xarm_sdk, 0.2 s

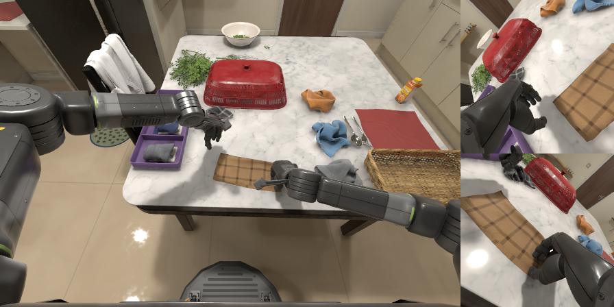R 418 -158 15, 3 0 -100, 100 3 3, 20, tips 15 30 124, 21 65 126, 4 65 125, -13 66 122, -28 68 110. L 543 62 84, -13 5 -99, -90 42 14, 34, tips 15 -22 124, 21 -72 126, 4 -72 125, -13 -72 121, -28 -73 110. Base. Head 0 52. Camera 78 0 642, 60 0 -80, 0 -100 0
right.set_servo_cartesian([418.4, -157.6, 15.5, 178.2, 0.0, 92.0])
right.set_gripper_position(176)
right.move_thumb(15.0, 30.2, 124.3)
right.move_index(20.8, 65.4, 125.8)
right.move_middle(3.9, 64.6, 125.4)
right.move_ring(-12.6, 65.5, 121.9)
right.move_little(-27.6, 68.3, 109.6)
left.set_servo_cartesian([543.3, 62.0, 84.4, 172.0, -0.4, -115.0])
left.set_gripper_position(302)
left.move_thumb(14.6, -22.4, 124.3)
left.move_index(21.2, -71.6, 125.6)
left.move_middle(4.2, -71.6, 125.3)
left.move_ring(-12.6, -72.0, 121.4)
left.move_little(-28.0, -73.1, 109.5)
base.move(0.0, 0.0, 0.0)
head.move(0.0, 51.9)

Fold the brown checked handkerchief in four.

right.set_servo_cartesian([416.8, -158.0, 15.5, 178.2, 0.0, 91.9])
right.set_gripper_position(249)
right.move_thumb(15.0, 22.3, 125.5)
right.move_index(21.0, 66.4, 125.8)
right.move_middle(3.9, 64.1, 125.4)
right.move_ring(-12.6, 66.1, 121.9)
right.move_little(-27.5, 68.2, 109.6)
left.set_servo_cartesian([543.3, 61.9, 84.5, 172.0, -0.3, -115.0])
left.set_gripper_position(301)
left.move_thumb(14.8, -22.2, 124.3)
left.move_ring(-12.6, -72.1, 121.4)
left.move_little(-28.0, -73.3, 109.5)
base.move(0.1, 0.1, 0.0)
head.move(-0.1, 51.8)
